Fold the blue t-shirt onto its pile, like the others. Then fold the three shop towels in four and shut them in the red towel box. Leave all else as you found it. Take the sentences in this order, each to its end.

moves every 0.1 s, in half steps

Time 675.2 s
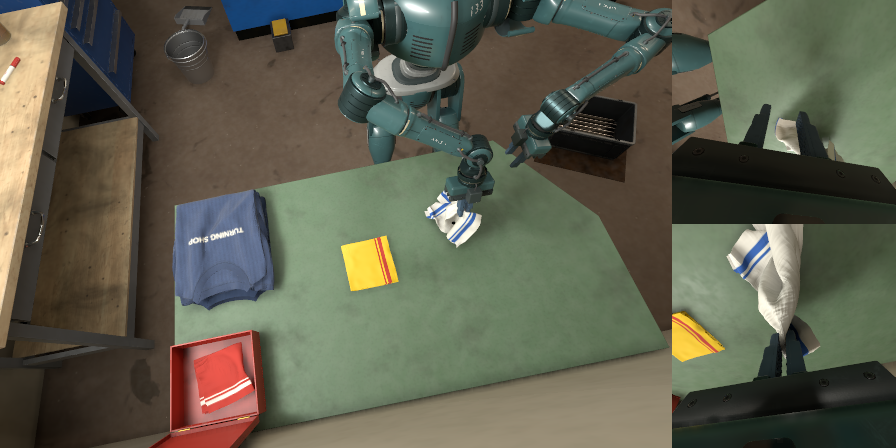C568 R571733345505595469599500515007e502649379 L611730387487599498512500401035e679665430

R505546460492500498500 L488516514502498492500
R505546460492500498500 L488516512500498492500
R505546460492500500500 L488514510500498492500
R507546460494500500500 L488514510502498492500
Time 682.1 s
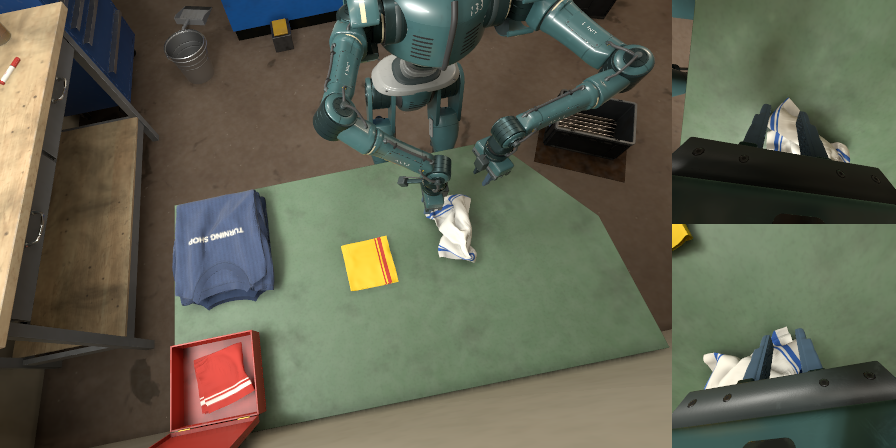C568 R550753364500600500493500600031e487662378 L591739378500600500540500408035e658669408

R508524494500492500500
R508530494500490500500
R506528496500492500500
R502524498498496500500
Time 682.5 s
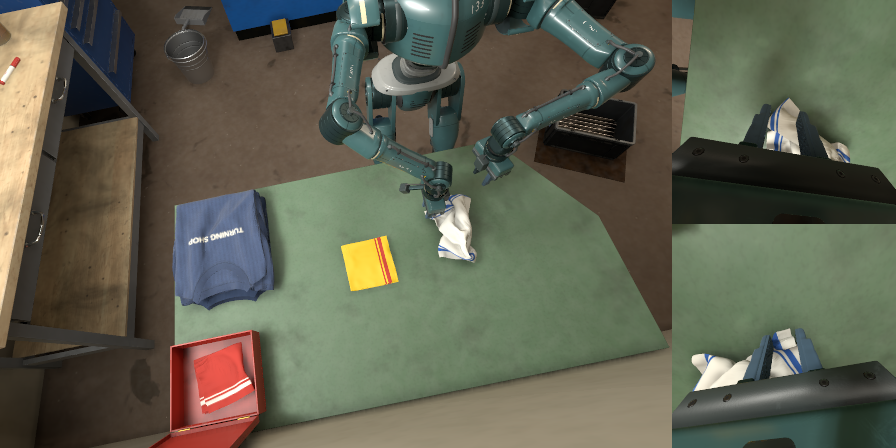C568 R552759362500600500487500599031e490666378 L591739378500600500540500408035e658669408

R500520500498496500500
R500516500
R500512500
R500506500
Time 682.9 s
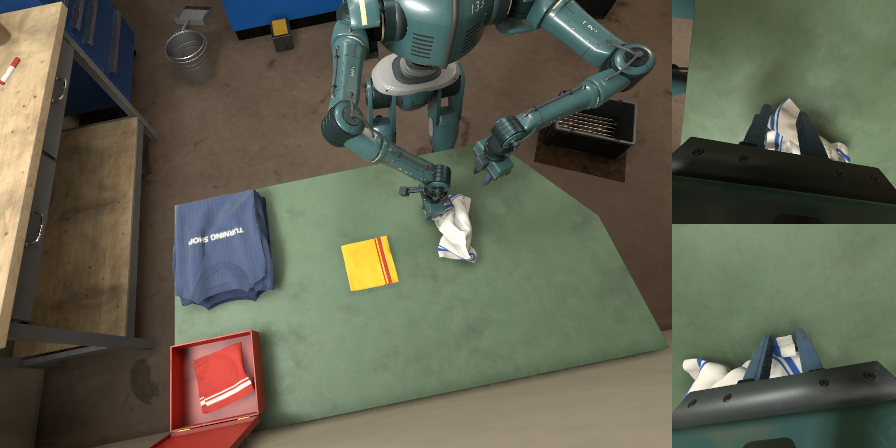C568 R552763362500600500485500599031e490668378 L591739378500600500540500408035e658669408

R500502500
hold
hold
R500502500
R500506500
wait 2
R500504500502498500495
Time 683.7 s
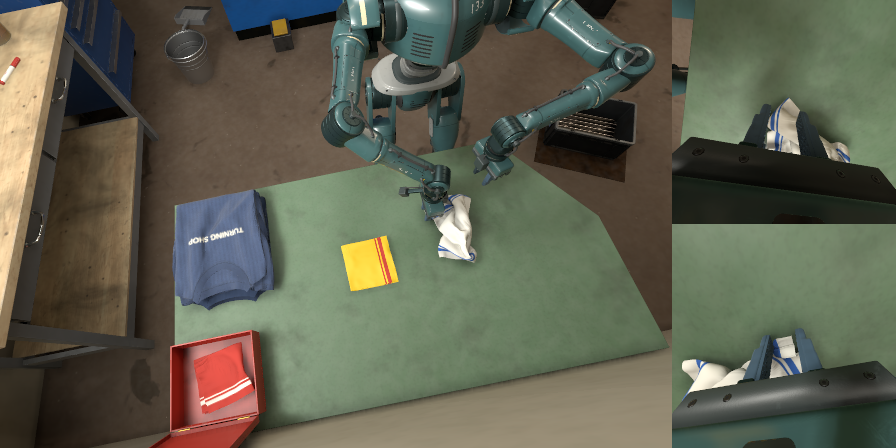C568 R552763362500600499485501599031e490668378 L591739378500600500540500408035e658669408

R500504498502498500491
hold
R500504498500500502494
hold
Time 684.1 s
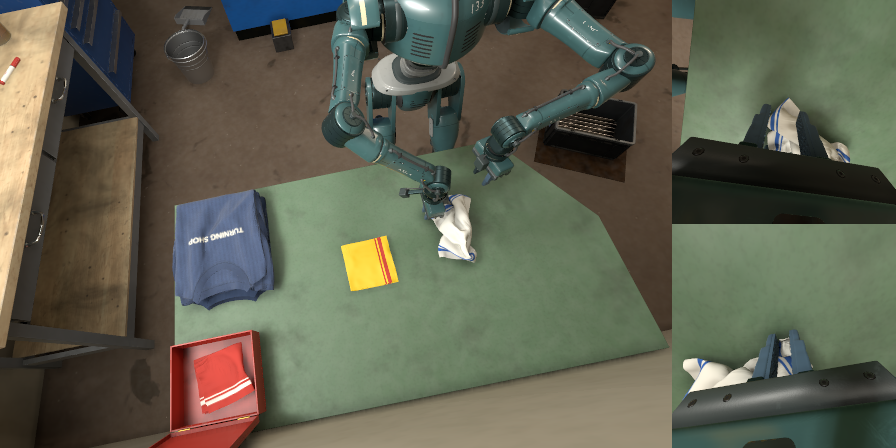C568 R552763361500600499484501599016e491669378 L591739378500600500540500408035e658669408

R500506498502500500496
R500506496
R500504496500500500494
R500504494500500502494
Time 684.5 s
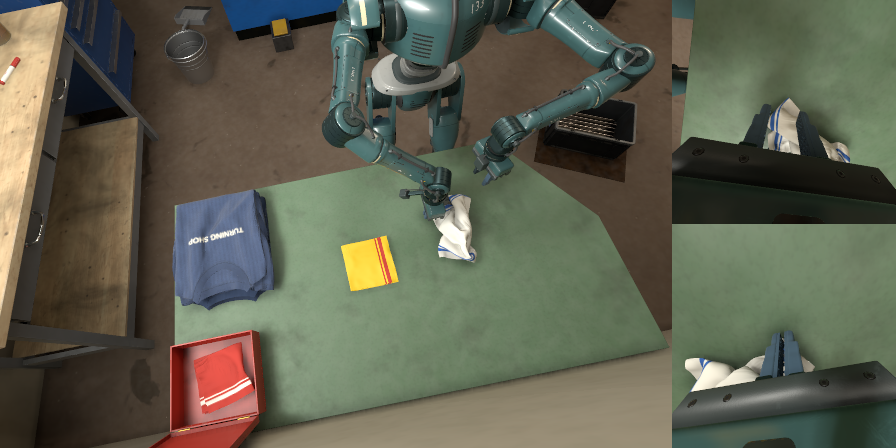C568 R552763361501600500484500599004e491669378 L591739378500600500540500408035e658669408

R500506496
hold
R498506498
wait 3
R498498498
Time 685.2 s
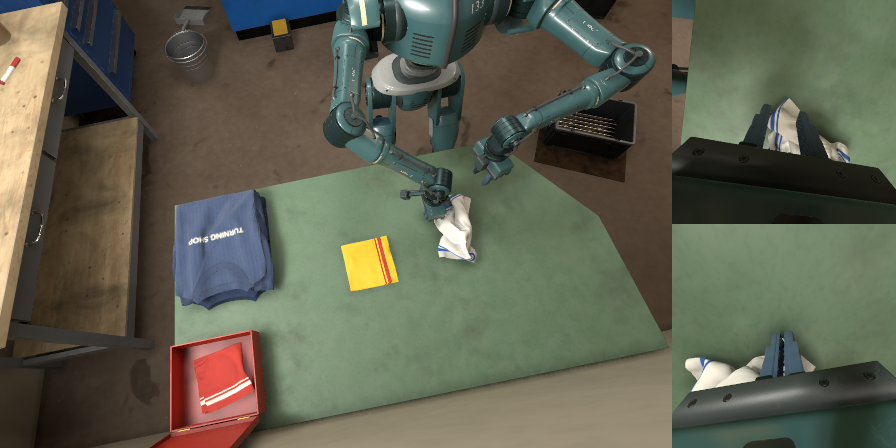C568 R552763360500600500484500599004e491669378 L591739378500600500540500408035e658669408

R498490500
R498478502
R498464504
R498458504
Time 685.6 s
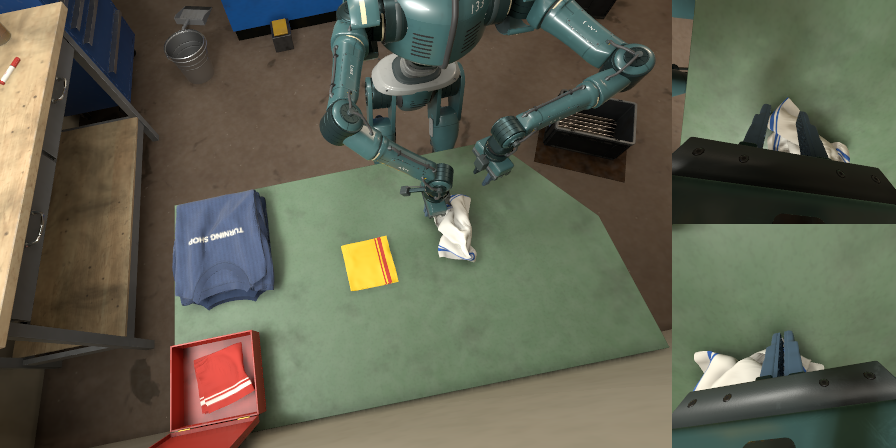C568 R552758361500600500484500599004e490666378 L591739378500600500540500408035e658669408

R500454506
R500452506e488466502
R498448508e490464502
R498444510500500500500e484464504
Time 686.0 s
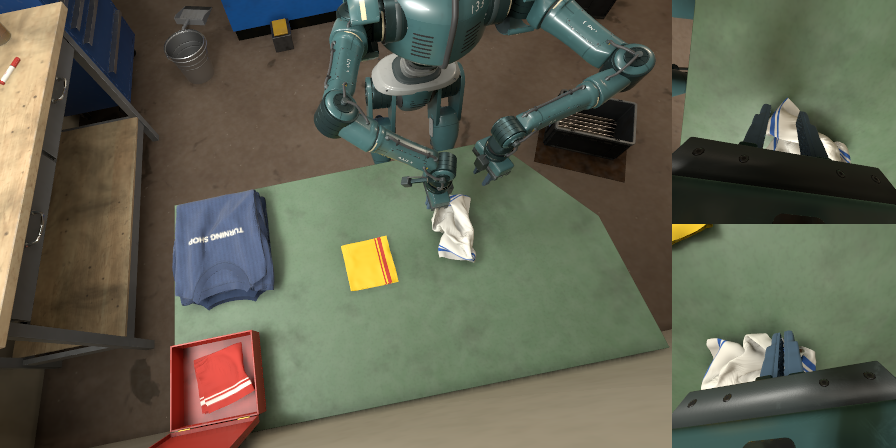C568 R552748362500600500484500599004e487659378 L591739378500600500540500408035e658669408

R498440510e482462506
R498434512e486464506 L500500500
R498430516e484460508
R498428516e484456510
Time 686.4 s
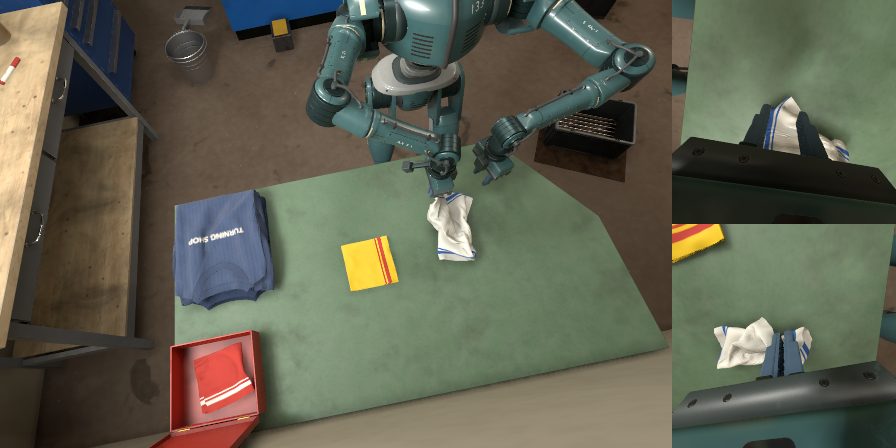C568 R551732366500600500484500599004e483651380 L591739378500600500540500408035e658669408

R498428514
R498430514
R498432514
R500436512
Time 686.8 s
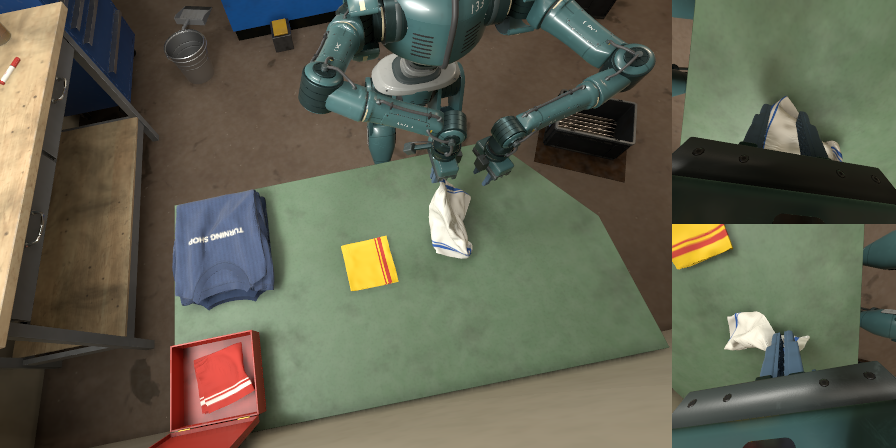C568 R551716369500600500484500599004e480643383 L591739378500600500540500408035e658669408

R502440510
R502442510e496468512
R504444510e498468512
R506444510e500472510
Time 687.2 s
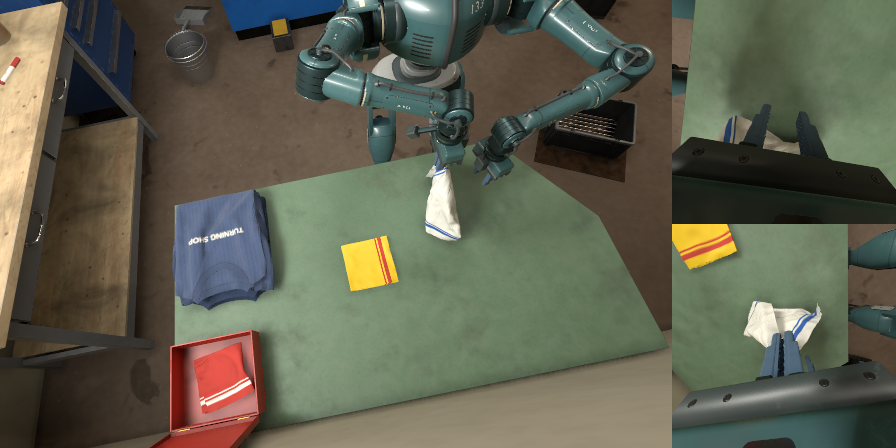C568 R551703371500600500484500599004e479636385 L591739378500600500540500408035e658669408

R508448508e500476508
R506460506e502482506
R504474504e500488506
R502488502
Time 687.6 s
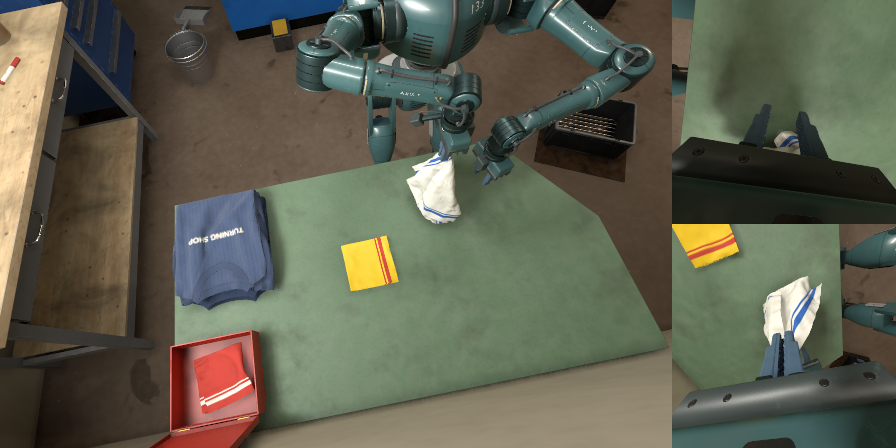C568 R553696372500600500484500599004e480632387 L591739378500600500540500408035e658669408

hold
R500500500
R500500500
hold
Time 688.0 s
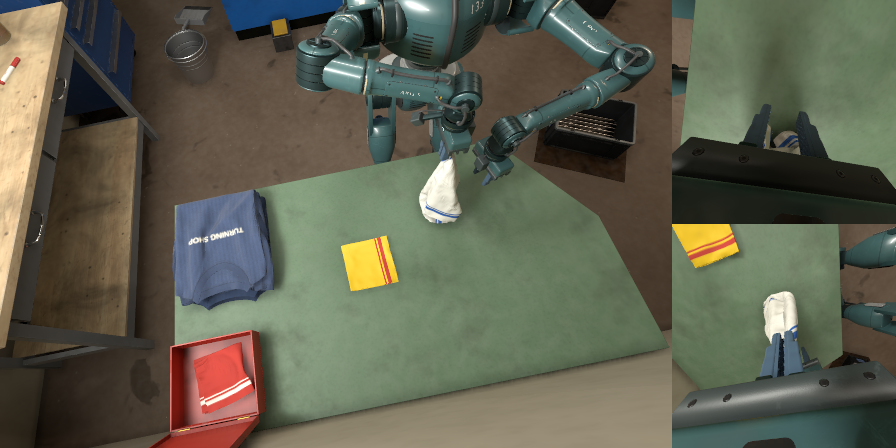C568 R553695372499600500484500599004e480632387 L591739378500600500540500408035e658669408

hold
hold
hold
hold
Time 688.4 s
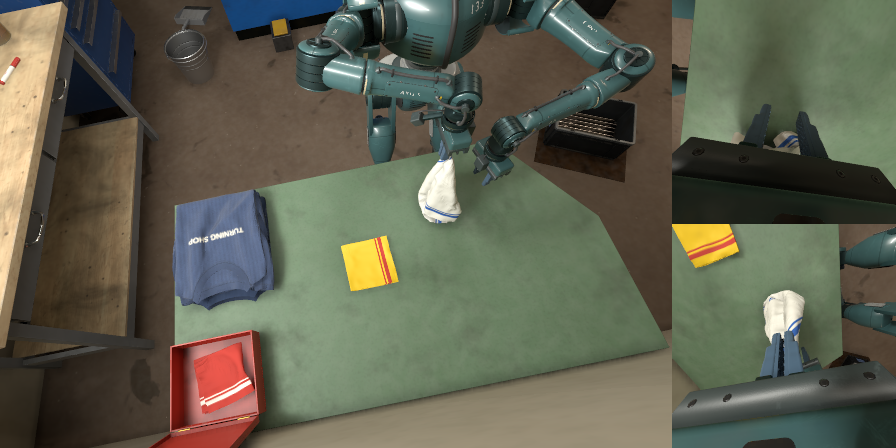C568 R553695372499600500484500599004e480632387 L591739378500600500540500408035e658669408

hold
hold
R500500500500500498500
hold
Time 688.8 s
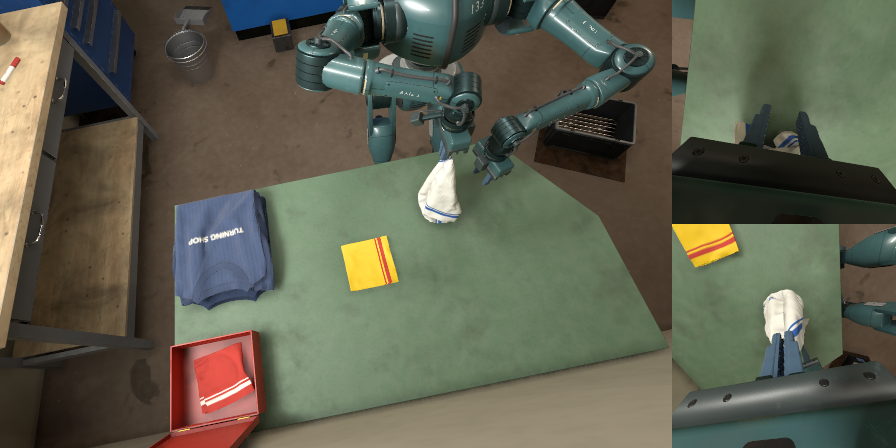C568 R553695372500600500484500599004e480632387 L591739378500600500540500408035e658669408

hold
hold
hold
hold
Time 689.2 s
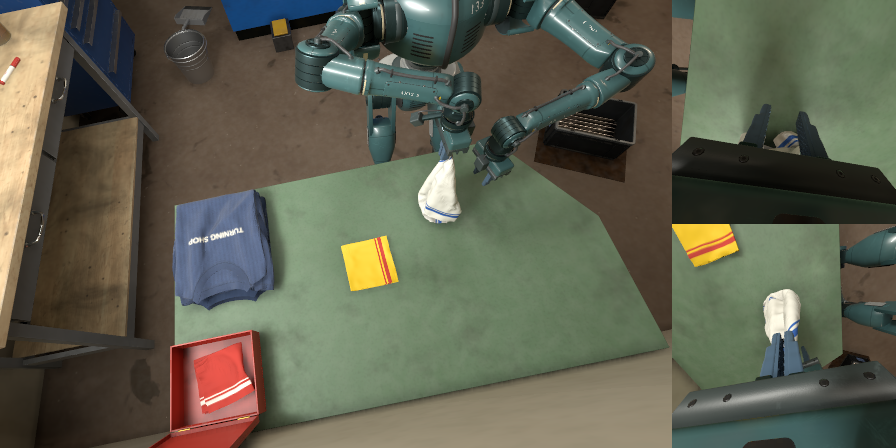C568 R553695372500600500484500599004e479632387 L591739378500600500540500408035e658669408

hold
hold
hold
hold
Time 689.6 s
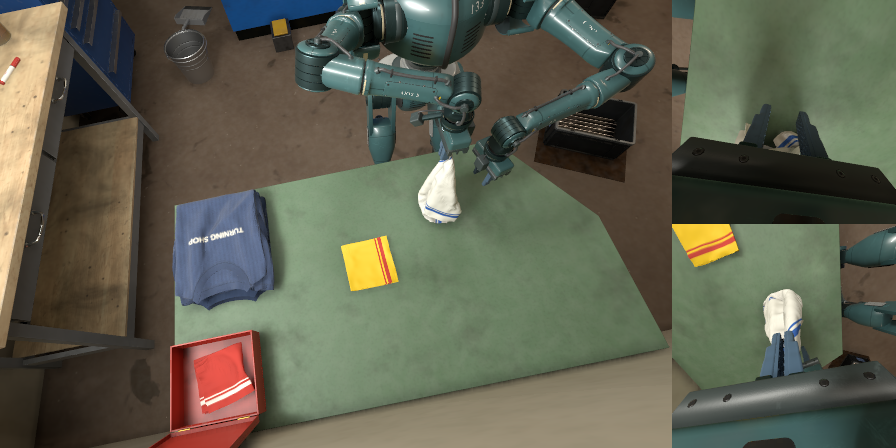C568 R553695372500600500484500599004e479632387 L591739378500600500540500408035e658669408

hold
hold
hold
hold
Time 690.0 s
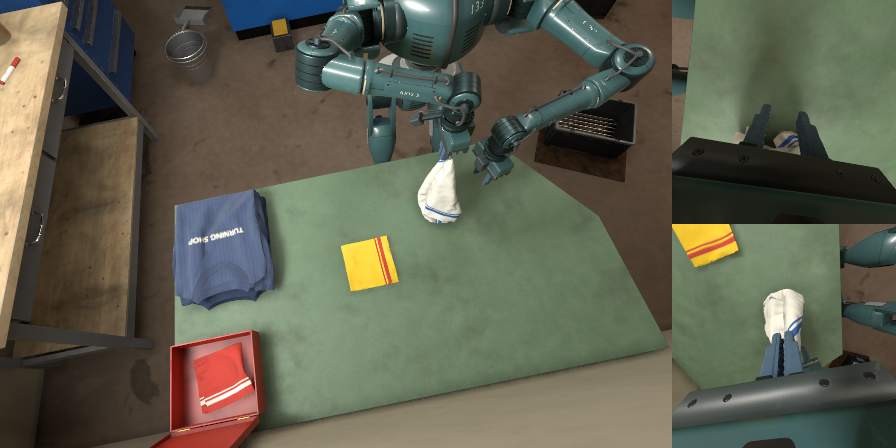C568 R553695372500600500484500599004e479632387 L591739378500600500540500408035e658669408

hold
hold
hold
hold
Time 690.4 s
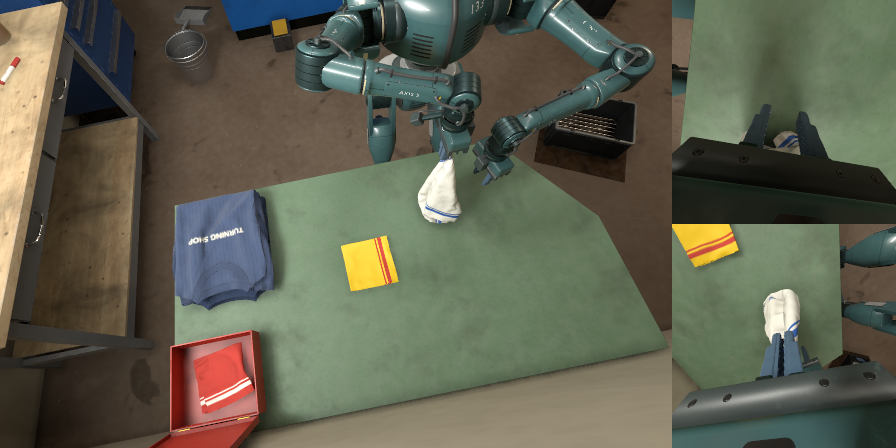C568 R553695372500600500484500599004e479632387 L591739378500600500540500408035e658669408

hold
hold
hold
hold
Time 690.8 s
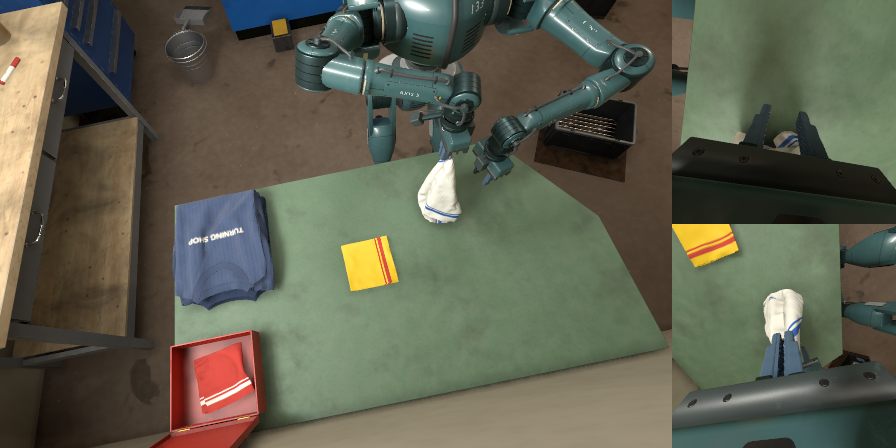C568 R553695372500600500484500599004e479632387 L591739378500600500540500408035e658669408

hold
hold
hold
hold
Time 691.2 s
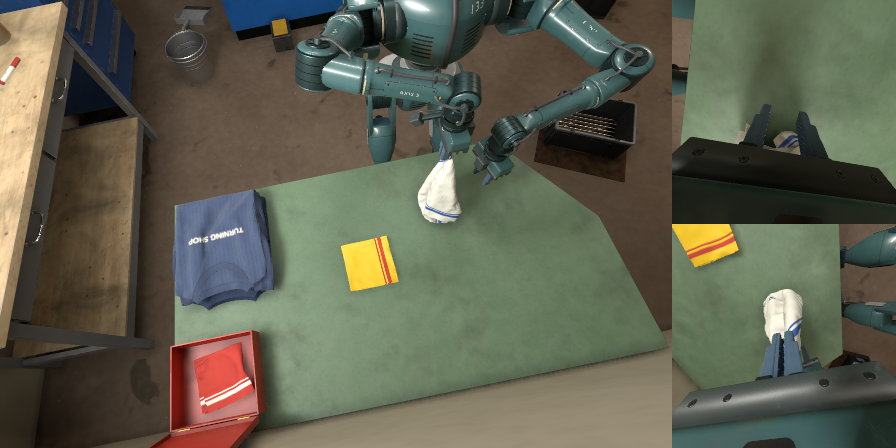C568 R553695372500600500484500599004e479632387 L591739378500600500540500408035e658669408

hold
hold
hold
hold
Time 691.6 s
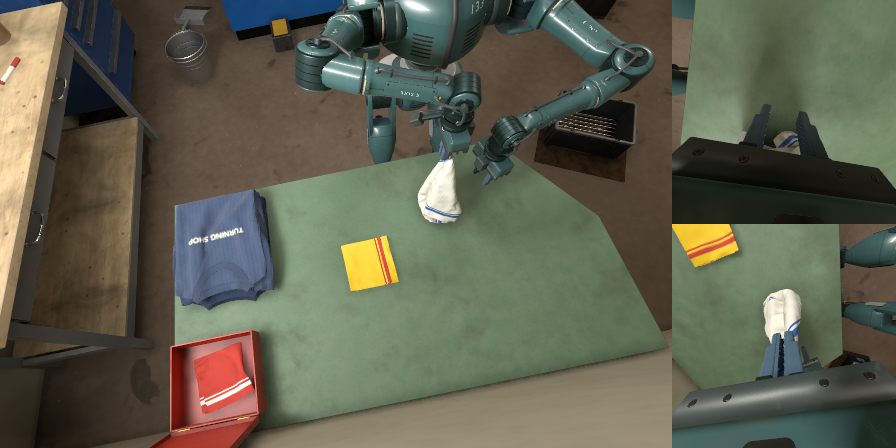C568 R553695372500600500484500599004e479632387 L591739378500600500540500408035e658669408

hold
L500500500500500500503
L500504502498502506500
L500508506496504514508
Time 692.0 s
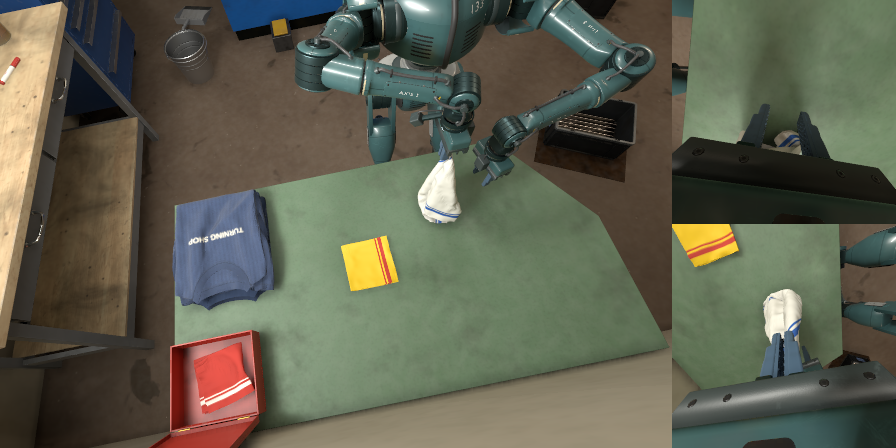C568 R553696372500600500484500599004e479632387 L591740378498600499540500408038e659669409

L502512512494508522500
L500516516491512528507
L500518518491512532500
L500518518491512532506
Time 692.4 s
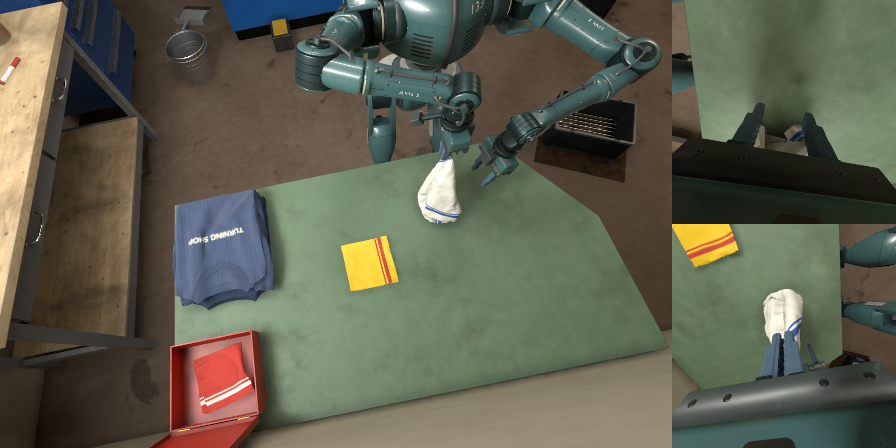C568 R553695372500600500484500599004e479632387 L591743381475597494531502405055e668674418

L500516518491512532500
L500514518491512532506
L500514520491512534500
L500514518491510532500
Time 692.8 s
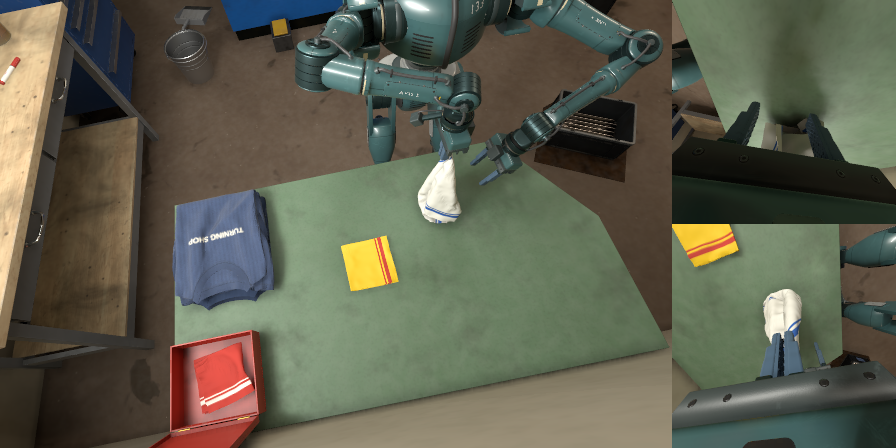C568 R553695372500600500484500599004e479632387 L592746385454588490523501403063e677679431

L502510514493508524500
L502506510494506516500
L500504504498504510500
L500502502500502504503
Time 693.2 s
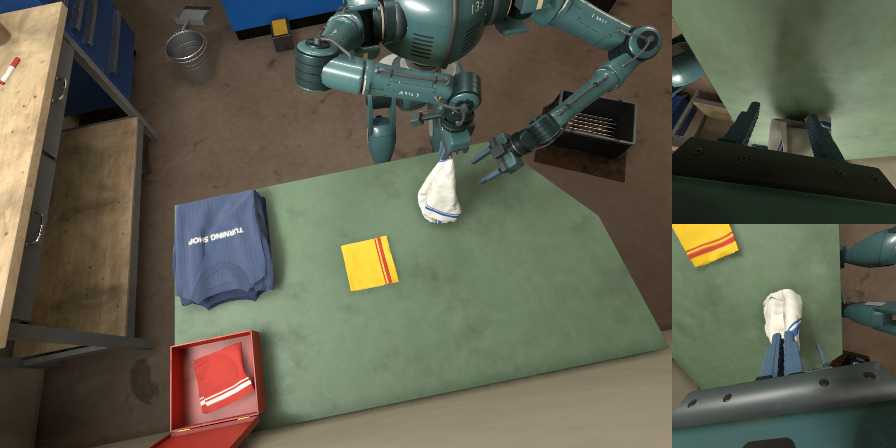C568 R553695372500600500484500599004e479632387 L592748387442581489518500402063e680681437

L500500500
hold
hold
hold
L496504498500500500497e496496492
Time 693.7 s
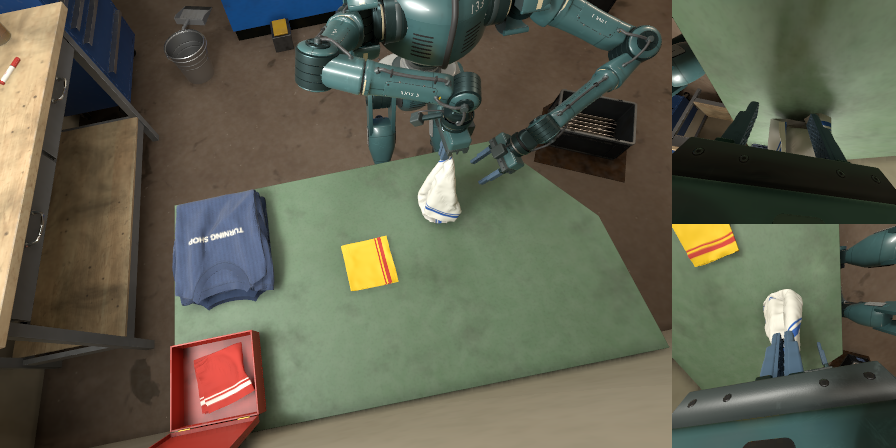C568 R553695372500600500484500599004e479632387 L592748387442581489518500402066e680681437

L490508496
L484512492500498500497
L480516492500498500493
L480518492
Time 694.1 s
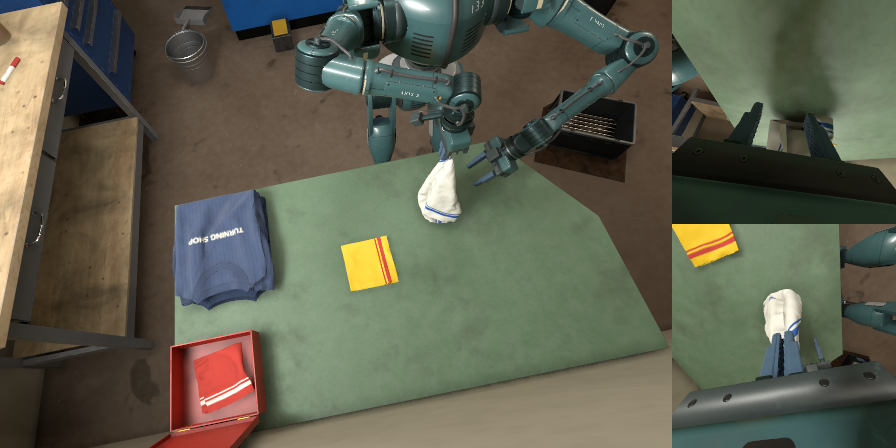C568 R553696372500600500484500599004e479632387 L588751386442581489519500402056e678682434

L478518492500500500496
L478516490
L480516490
L484514492
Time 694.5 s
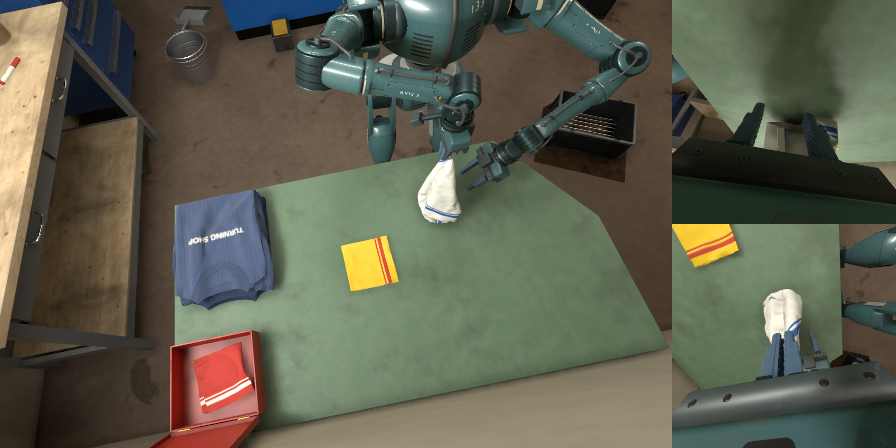C568 R553696372500600500484500599004e479632387 L584755384442581489519500402052e674685430

L488508496
L494504498
L500502500500500500497
L500500500
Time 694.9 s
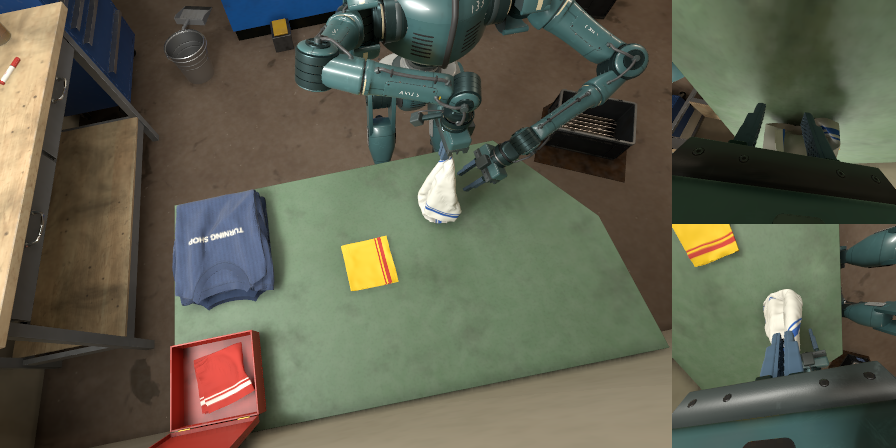C568 R553695372500600500484500599004e479632387 L583756383442581489519500402049e673686429

hold
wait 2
L496500498
L490500496500500498500
L482500496500502498500
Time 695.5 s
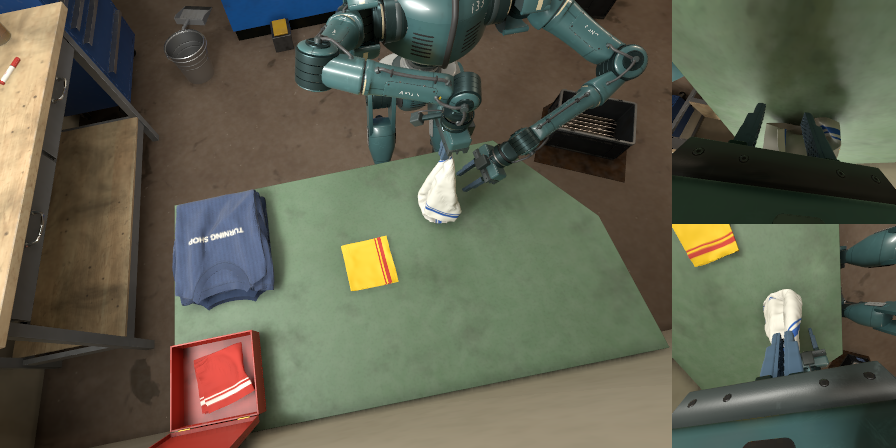C568 R553695372500600500484500599004e479632387 L582756383442581489519500402049e672686428

L476500495500502498497
L474500495
L474500495500502498500
L474500495
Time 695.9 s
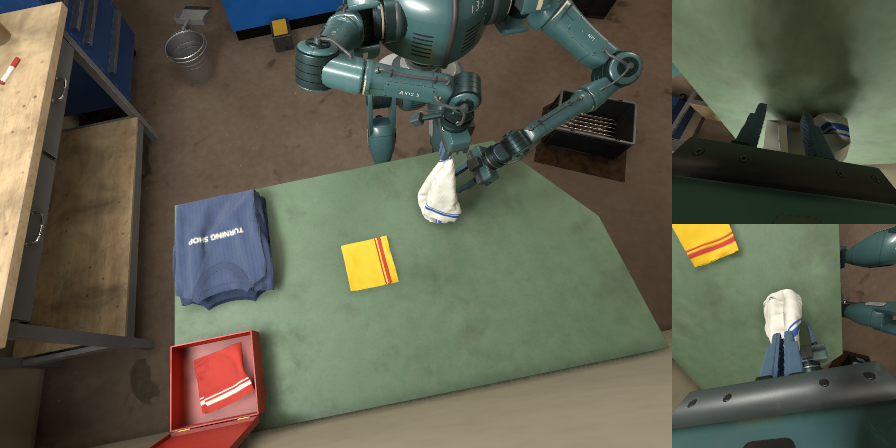C568 R553695372500600500484500599004e479632387 L576756382443582490517500402046e669688423

L474500495500502498496
L474500495
L474500493
L474500495500502498500
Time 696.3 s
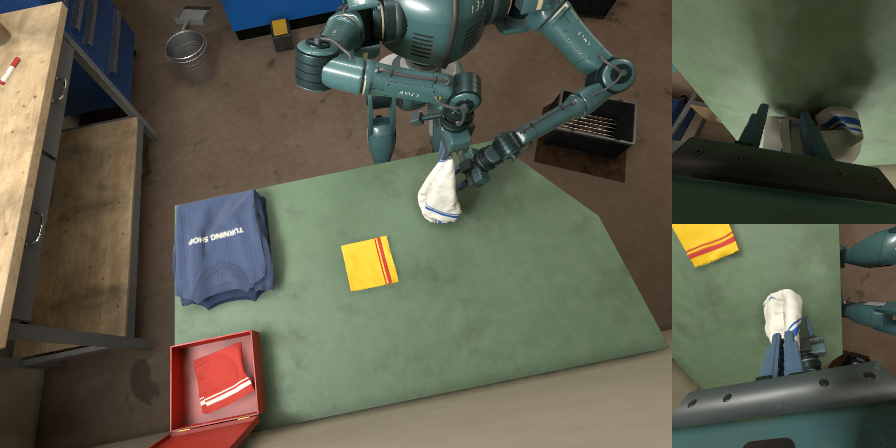C568 R553695372500600500484500599004e479632387 L571756381444582490516500401042e664689419

L474502495
L480500494
L486500498
hold
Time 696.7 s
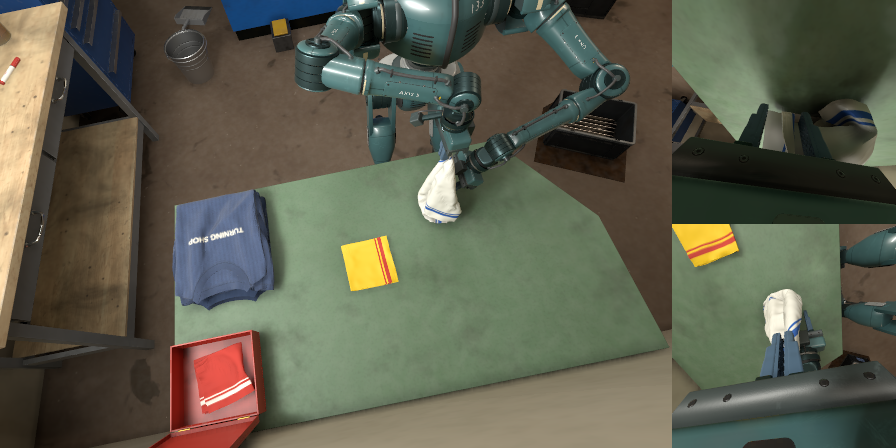C568 R553695372500600500484500599004e479632387 L565756380445583491516500401042e661690416

hold
hold
hold
L500500500500500500491
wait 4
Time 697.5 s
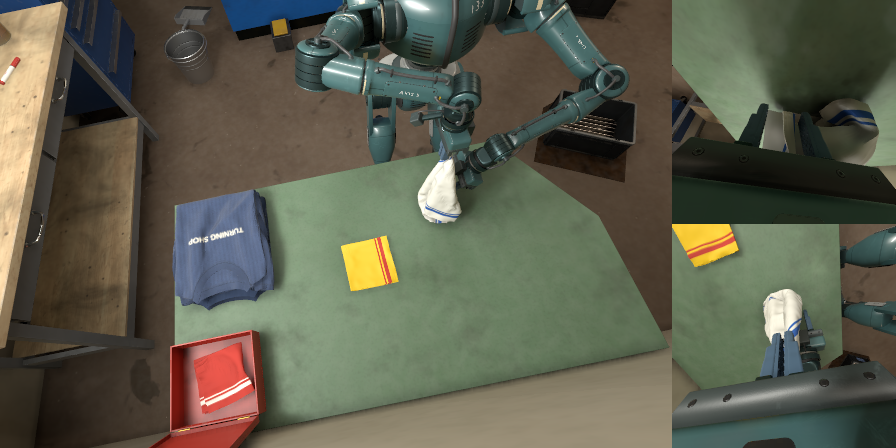C568 R553695372500600500484500599004e479632387 L565756380445583491516500401042e660690416

hold
hold
hold
L500500500500500500494
hold
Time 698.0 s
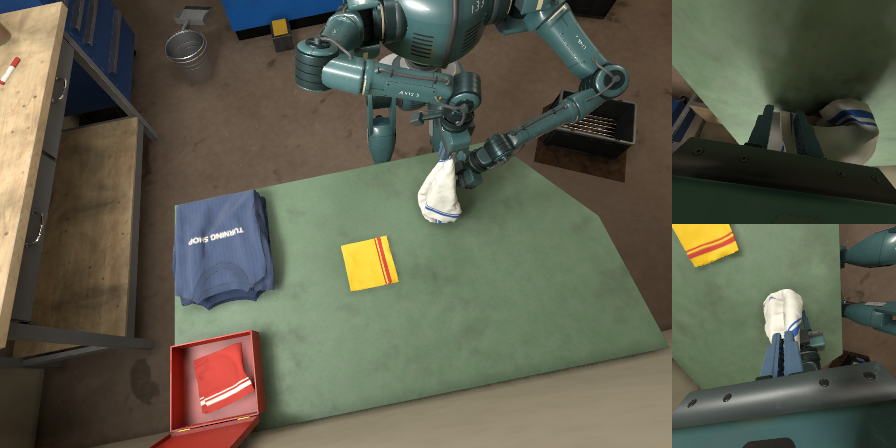C568 R553695372500600500484500599004e479632387 L565756380445583491516500401027e660690416

hold
hold
L500500500500500500493
hold
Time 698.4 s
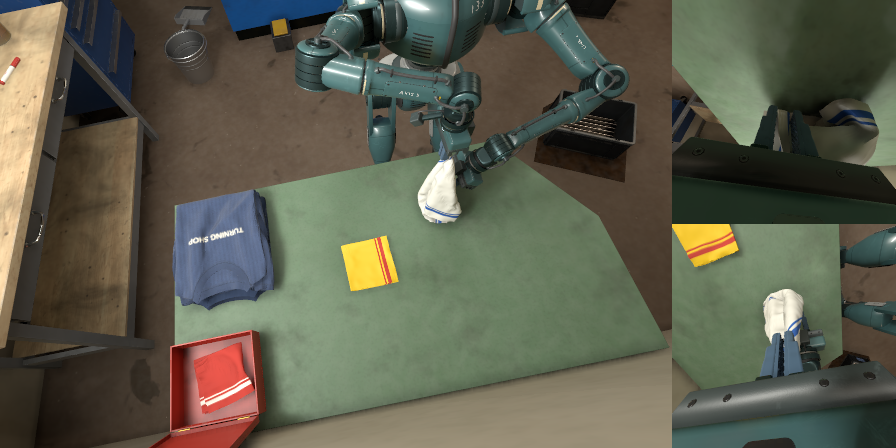C568 R553695372500600500484500599004e479632387 L565756380445583491516500401020e660690416

hold
hold
L500500500500500500490
L500500500500500500490
hold
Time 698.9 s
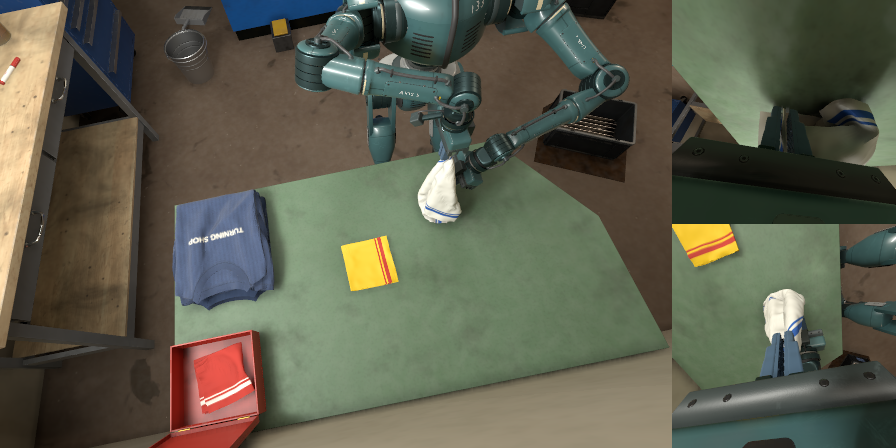C568 R553695372500600500484500599004e479632387 L565756380445583491516500401010e660690416

L500500500500500500503
L500500500500500500495
L500500500500500500494
L500500500500500500494
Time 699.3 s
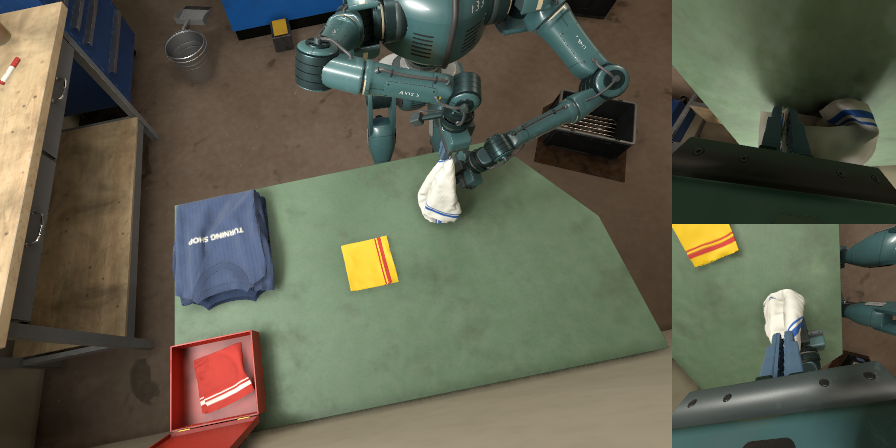C568 R553695372500600500484500599004e479632387 L565756380445583491516500401008e660690416

L500500500500500500495
hold
hold
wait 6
R496496496 L512490498502500496500
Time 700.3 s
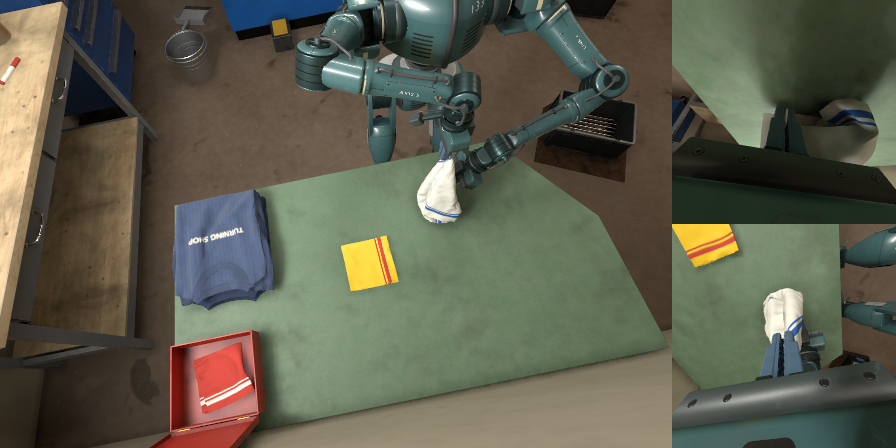C568 R553695372500600500484500599004e479632387 L565756380445583491516500401002e660690416

R492494492 L526478497502500492500
R486488486 L542462495502500490500
R484486482 L554450491502500488500
R484484480 L558444487502502486500
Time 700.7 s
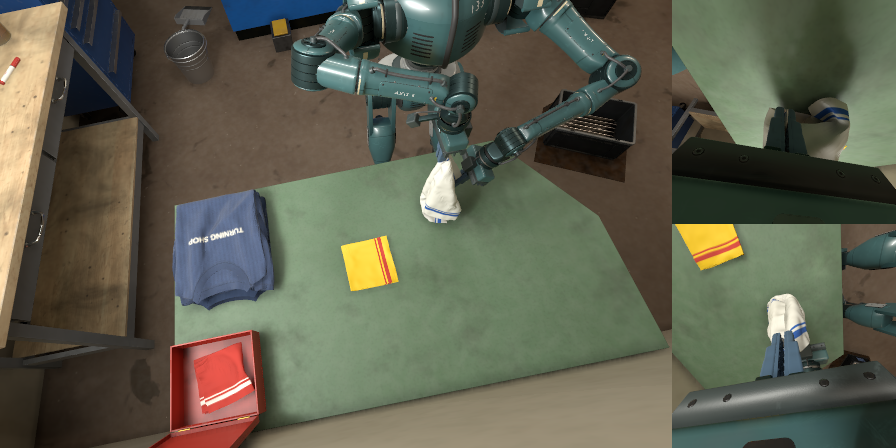C568 R550693369501600500484500599004e477632387 L574748378451587492516500401002e665683418

R484484478 L556444485504502484500
R485484476 L550444483504500484500
R487486476 L546442481502500484500
R489486474498502502500 L542442479500500484500
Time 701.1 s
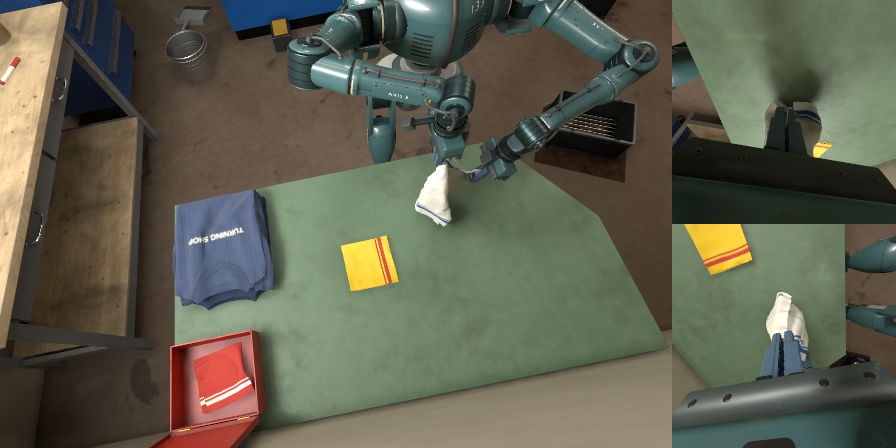C568 R547690364501600500484500599004e475632388 L585735374461592494515500401002e669674419

R491484472496502500500 L537440475500498484500
R491482470496500500500 L535438471500498486500
R493482470494500500500 L533436467498500486500
R495484468494500500500 L533436465496500484500
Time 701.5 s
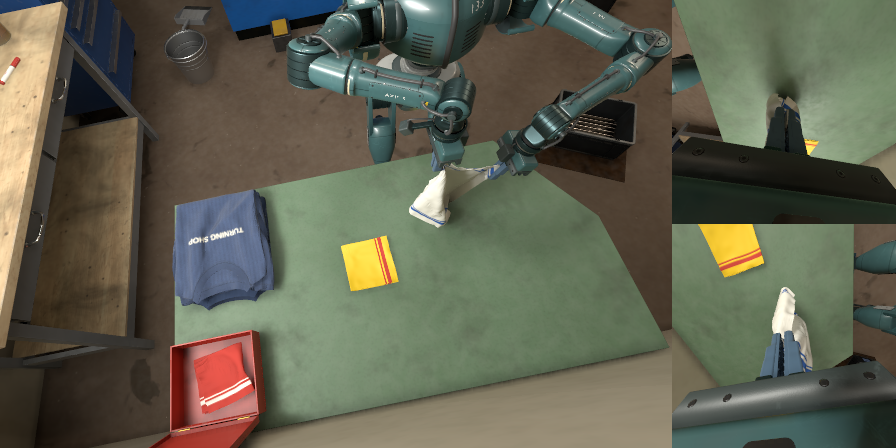C568 R545686358500600497485503599004e475631388 L593721368472596493516497401002e668666417

R495484466494500498500 L531436463496500484500
R495484464494500498500 L529434461498498484500
R497486462494500500500 L527436459498498486500e482456486
R499486460494500500500e516498502 L527438457496500486500
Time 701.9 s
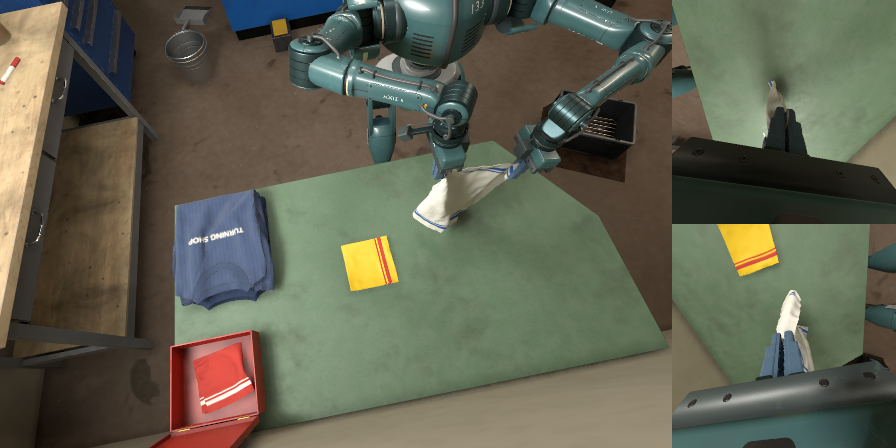C568 R544683350501600492485508599004e477632388 L600707360483598490516493401002e665657414

R501486458 L525438455496500484500
R503488456494500498500 L521440454496498486500
R503494452492500498500 L521446450494498488500
R505492446490500498500 L521446446492498488500
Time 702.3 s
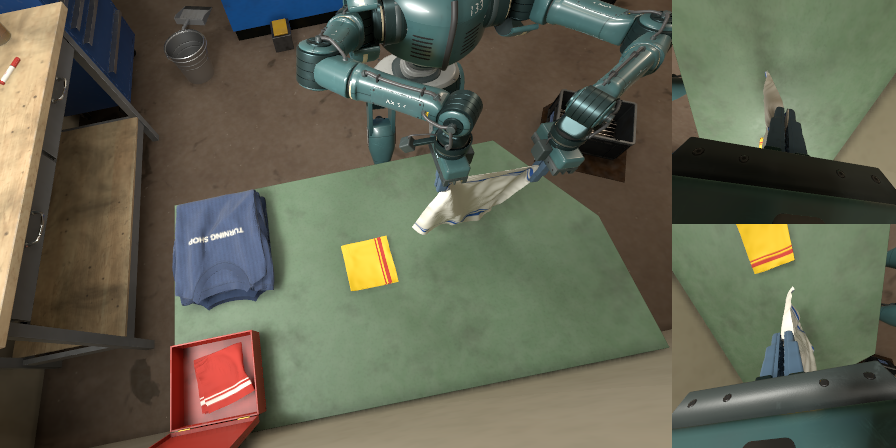C568 R545680340502599488485512598004e481632387 L605694349493599487515488402002e659650411

R509492442490500500500 L519448444492498490500
R507494438492500500500 L519450440492500490500
R507496438492500498500e536504491 L517452440492500490500
R507498450492500498500 L513462450494498492500
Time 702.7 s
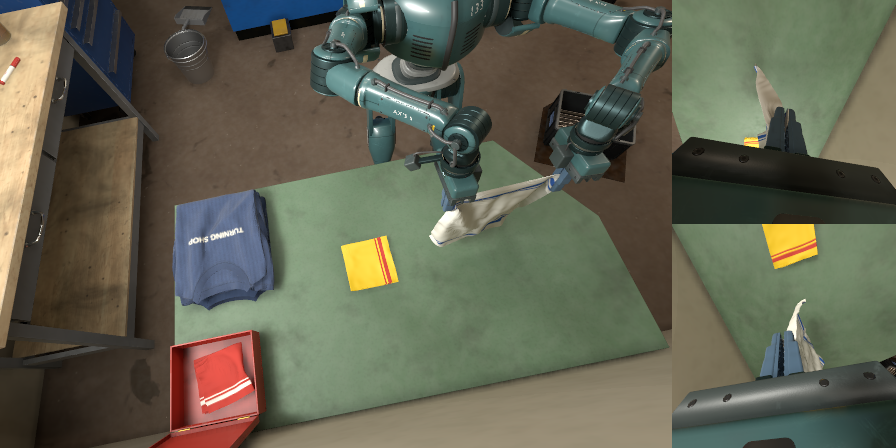C568 R547679327503598482485518597004e488633385 L609682336500598482515482403002e650644406

R503498466494500500500 L509476466494498494500
R502500482 L506488484
R500500494 L502496494
hold
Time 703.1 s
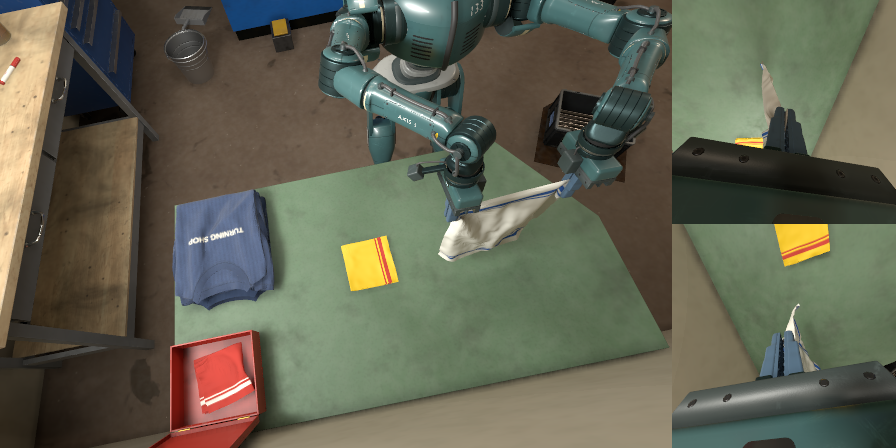C568 R548678322503598480485520597004e491634384 L610679332503598480515479403002e647643405

hold
hold
hold
hold
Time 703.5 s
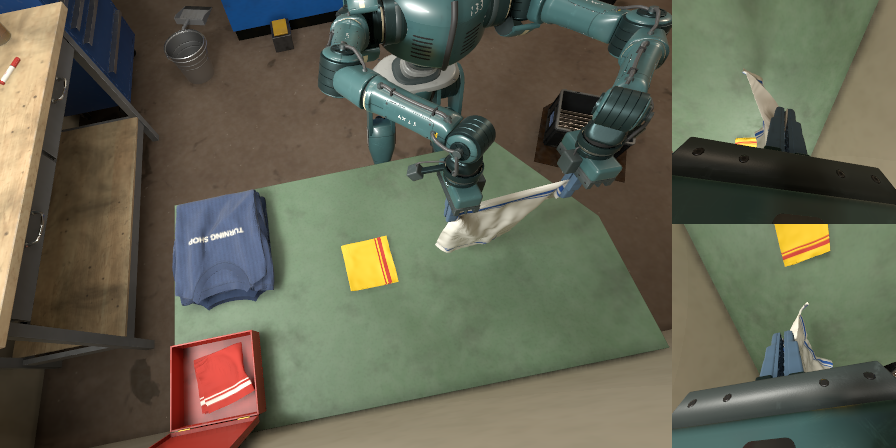C568 R547678322503598480485521597004e491634384 L610679332503598479515479403002e647643405

hold
hold
hold
hold
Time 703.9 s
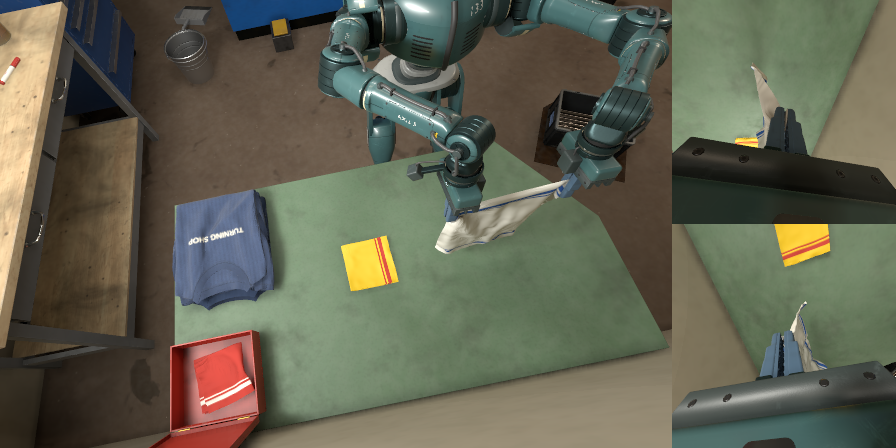C568 R547678322503598480485521597004e491634384 L610679332503598480515479403002e647643405

hold
hold
hold
hold
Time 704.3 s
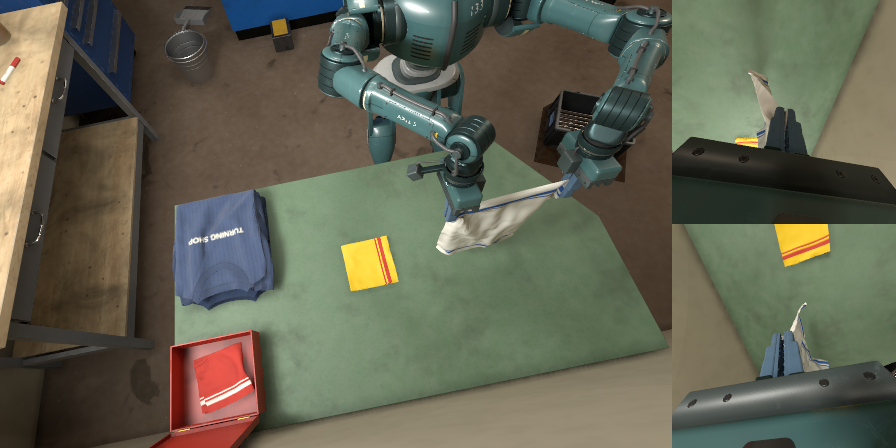C568 R547678322503598480485521597004e491634384 L610679332503598480515479403002e647643405

hold
hold
hold
hold
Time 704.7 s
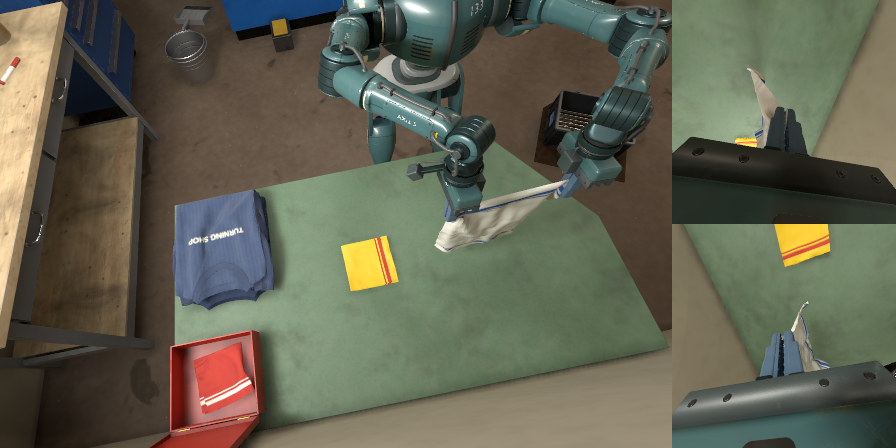C568 R547678322503598480485521597004e491634384 L610679332503598480515479403002e647643405

hold
hold
hold
hold
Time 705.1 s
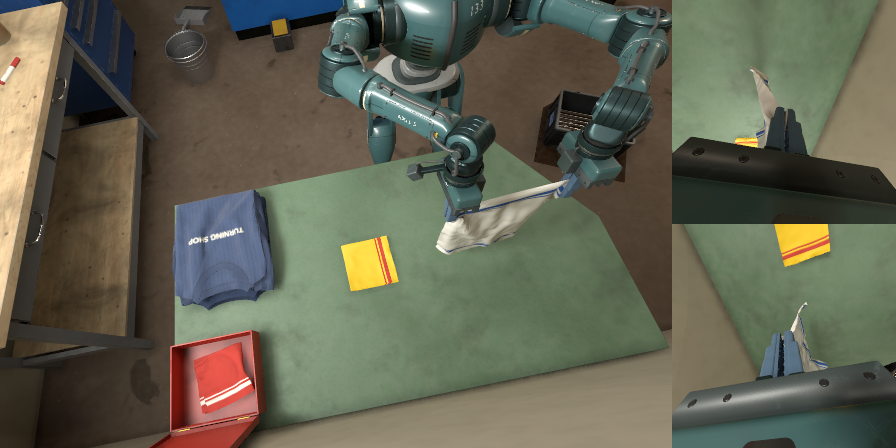C568 R547678322503598480485521597004e491634384 L610679332503598480515479403002e647643405

hold
hold
hold
hold
